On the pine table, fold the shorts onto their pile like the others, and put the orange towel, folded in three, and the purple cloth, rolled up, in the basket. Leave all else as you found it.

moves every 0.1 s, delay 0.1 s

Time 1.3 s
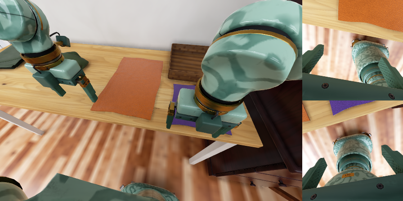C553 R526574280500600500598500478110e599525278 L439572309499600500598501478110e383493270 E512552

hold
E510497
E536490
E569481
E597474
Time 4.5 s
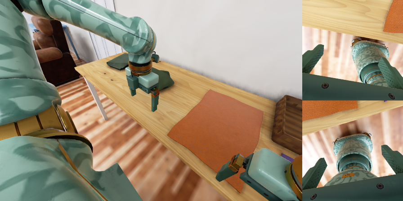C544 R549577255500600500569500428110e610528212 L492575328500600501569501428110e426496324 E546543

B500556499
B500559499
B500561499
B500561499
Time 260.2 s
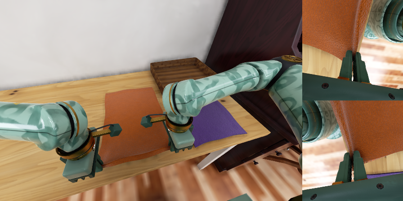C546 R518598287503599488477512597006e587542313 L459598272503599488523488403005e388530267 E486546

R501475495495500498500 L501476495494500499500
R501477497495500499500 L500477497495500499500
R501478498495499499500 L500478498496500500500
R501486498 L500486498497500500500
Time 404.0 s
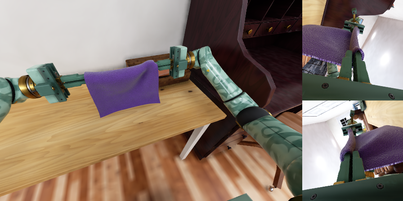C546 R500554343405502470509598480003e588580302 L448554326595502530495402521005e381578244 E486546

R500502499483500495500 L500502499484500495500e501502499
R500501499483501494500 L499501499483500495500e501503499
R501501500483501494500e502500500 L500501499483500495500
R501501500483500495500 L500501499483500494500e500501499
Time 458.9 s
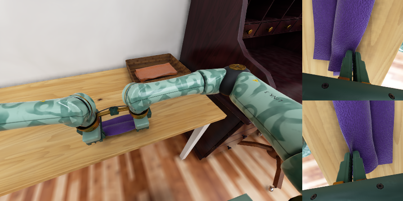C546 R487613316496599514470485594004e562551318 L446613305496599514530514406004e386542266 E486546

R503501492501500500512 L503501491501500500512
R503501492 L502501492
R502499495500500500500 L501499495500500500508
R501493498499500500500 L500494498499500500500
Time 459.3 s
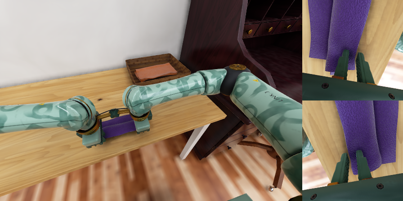C546 R488613314496599515470484594016e562551318 L447613303496599515530515406016e386542266 E486546

R500487500498500500504 L500488499498500500500
R500484500498500499500 L500484501498500500500
R500485502498500499500 L499484502498500499505
R499487512497500499500 L496487510497500499500
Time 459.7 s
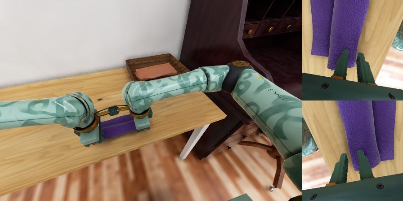C546 R488609314496599513470487594020e562547318 L447609302496599512530513406018e386539266 E486546

R498490522495500498505 L492490519495500498500
R498491528494500498500 L490491524494500498500
R498492528494500498500 L490492525494500498505
R498497527495500499500 L491497524495500499500
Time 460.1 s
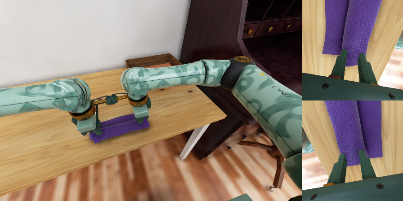C546 R488604322498600506470494595025e561545318 L444604309499600506530506405023e386537266 E486546

R498504527496500499505 L491505523496500499500
R497508527497500499500 L490509523497500499500
R497508524497500499500 L491508521497500499500
R498505515 L495504513
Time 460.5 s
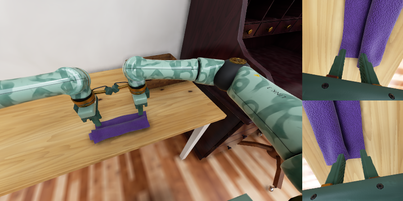C546 R487605333500600499470501595030e558546318 L440606319501600499530499405028e390539270 E486546

L499501504500500500503
hold
hold
hold
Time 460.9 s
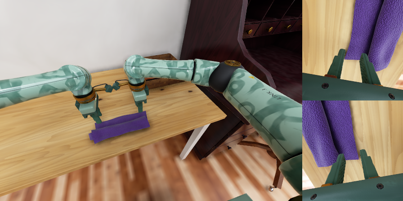C546 R486607337501600497470503595030e556548318 L439607323501600497530497405031e391540271 E486546

hold
R501506500 L500506500
R500513500 L500513501499500500500
R500517500499500500500 L500517501
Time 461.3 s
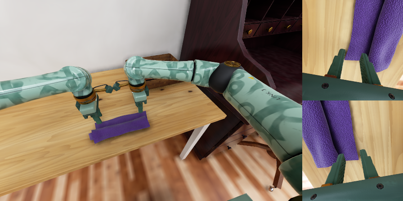C546 R487608338501600497470503595030e556548318 L439609323501600497530497405031e391541271 E486546

R500516500 L500516501
R500512499 L501512500
R500508499 L501508499
R500506500 L500506499
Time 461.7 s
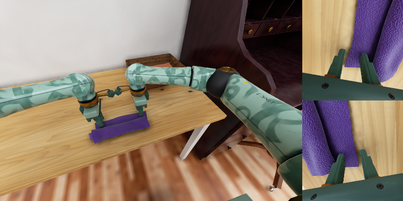C546 R486614337501600496470504595030e555552317 L439615323501600496530496405031e392545272 E486546

R500506499500500500494 L500506499500500500493
R501504498 L501504498
R501501497500500500489 L501502497500500500489
R501501497 L501502496
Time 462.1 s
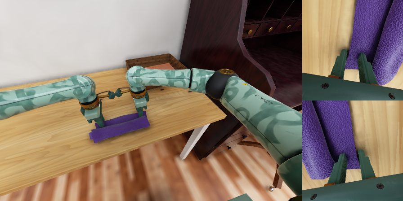C546 R487617337501600496470504595018e555554317 L439616323501600496530496405019e392546272 E486546

R501501497500500500492 L501502496500500500490
R502500496 L501502496500500500491
R502501496500500500496 L501502496500500500497
R501500496 L501502495
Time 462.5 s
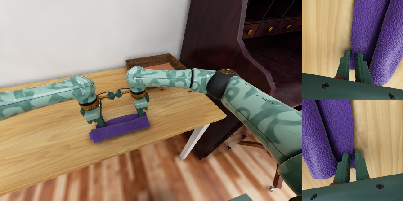C546 R487616336501600496470504595006e556554317 L439616322501600497530496405011e392546272 E486546

R501500496 L501502495500500500495
L501502495499500500495
R501501498500500499495 L501503496
hold
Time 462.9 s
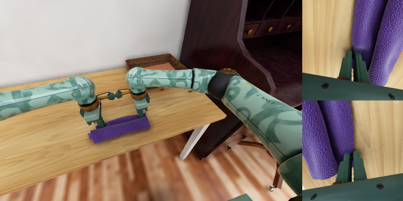C546 R487616335501600497470504595002e556554317 L440616321501600497530496405005e391546271 E486546

R501501499500500500500
hold
hold
hold
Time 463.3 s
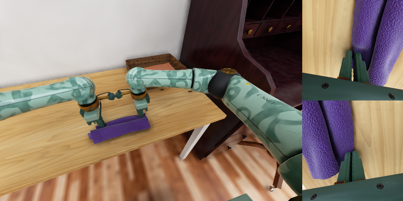C546 R487616335501600497470504595002e557554317 L440616320501600496530496405005e391546271 E486546

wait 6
R500499499501500500500 L500501498501500500500
R500496498502500501500 L500499497502500501500
R501495498502500501500 L501497497502500501500
R501494498503500501500 L501496498502500501490
R501493498503500501500 L501495497503500501500
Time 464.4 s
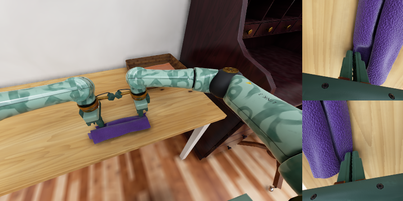C546 R488615334500600499470501595002e558553317 L440615320500600499530499405003e390545271 E486546

R501492496503500501500 L501493496504500501500
R502492496504500501500 L501492495504500501500
R502493496504500501500 L501493495504500501500
R501496497 L501495497
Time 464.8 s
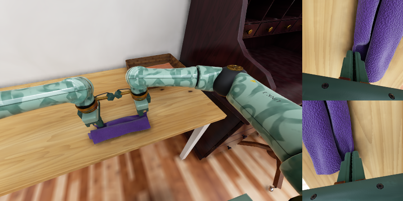C546 R488612333499600504470496595002e560551318 L440612318499600504530504405003e389543269 E486546

hold
hold
hold
hold
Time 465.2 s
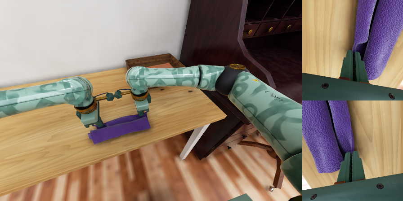C546 R488611332498600506470494595002e561550318 L440611318499600506530506405003e388542268 E486546

R501496497502500501500 L501497498502500501500
R502494496504500501500 L501494496503500501500
R502492495504500501500 L501492494504500501500
R502493495504500501500 L501493494504500502500
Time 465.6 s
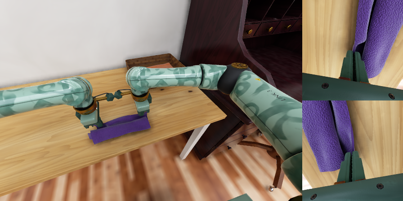C546 R488610331497600509470490595002e562550318 L441610317498600508530509405003e388542268 E486546

R502494493504500502500 L502494493505500502500
R503496491504500502500 L503495492505500502500
R504497491505500502500 L503495491505500501500
R503497491505500501500 L502496491505500501500
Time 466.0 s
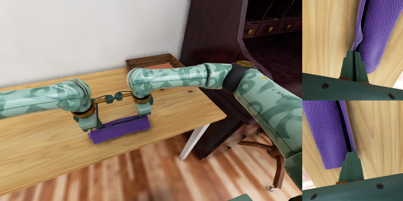C546 R489607329495599515470484594000e565548318 L442607314495599515530516406003e386540266 E486546

R503499491505500501500 L502498491505500502500
R502500494504500501500
R501500498 L501499498
L501499500501500500500
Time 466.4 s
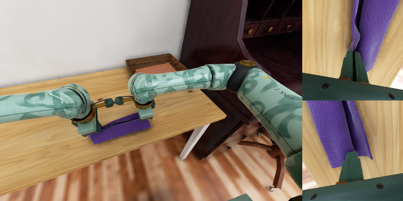C546 R490607326493597522470477593000e567548318 L442607311493598521530522407002e385539265 E486546

hold
hold
hold
R500499499500500500510 L500500500
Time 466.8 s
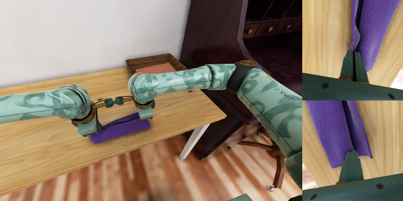C546 R490607326493597522470477593000e567548318 L442606311493597521530522407002e385539265 E486546

R500497498500500500509 L499501504499500500500
R499496498500500500504 L497503509498500499500
R498495498 L497504511497500499500
R498494497500500500512 L497505511497500499511
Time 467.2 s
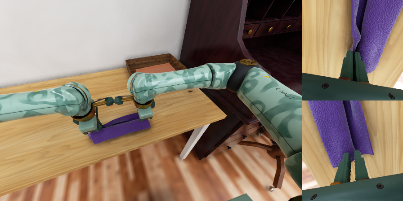C546 R490606325493597522470477593014e566547318 L442608314494598519530520407002e385540266 E486546

R498493494 L496506512497500499500
R497492491500500500508 L496505512497500499508
R496493489 L499492505
R496494489500500500503 L503479496501500500507
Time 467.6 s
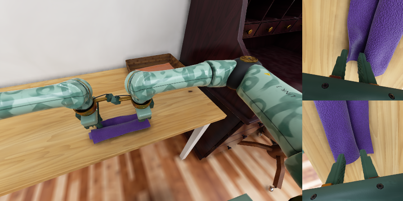C546 R489603323493597522470477593030e565545318 L440610319495599514530515406021e387542267 E486546

R497497489 L506479488502500501500
R498498490499500500503 L508487482502500501505
R499499492 L509492480502500501500
R499499492499500500506 L510494478502500501508
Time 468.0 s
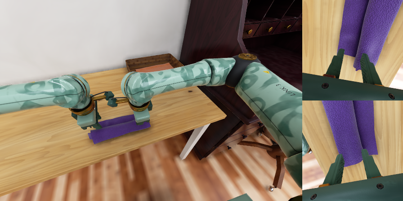C546 R487602319493598521470478593036e563543318 L443602313495598517530518406034e386537266 E486546

R499501488 L513499473502500501500
R499502485 L514504471503500501500
L510504480
R500500496
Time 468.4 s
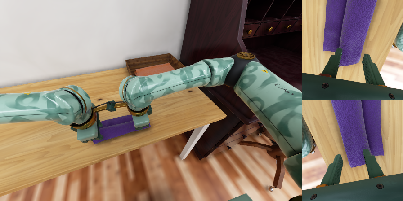C546 R487603314493598521470478593042e562542318 L448603303493598521530522407042e386535266 E486546

hold
L500499500
L500499499
hold
hold
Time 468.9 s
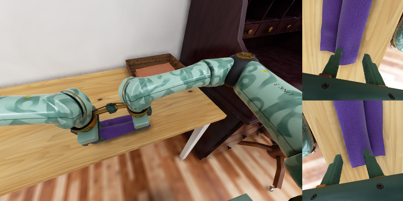C546 R487603314493598520470478593042e562542318 L448603302493598521530522407042e386535266 E486546

hold
L500499499
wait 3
R495501510493500497488 L497501511493500498488
R491503521486500495476 L494503523486500495476
R489504528483500495500 L492505529482500494500
